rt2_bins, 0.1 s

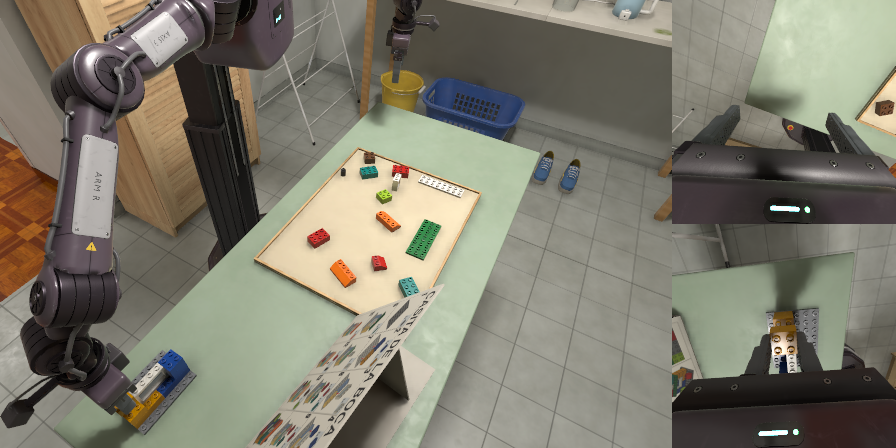R 83 -804 97, 0 0 -100, -94 33 0, 31. L 403 280 178, 0 0 -100, 0 -100 0, 110. Base. Camera 478 -962 795, -14 66 -74, 97 22 1

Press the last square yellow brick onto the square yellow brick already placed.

0 128 128 127 128 128 128 254 128 128 128 128 128 128 0 128 128 128
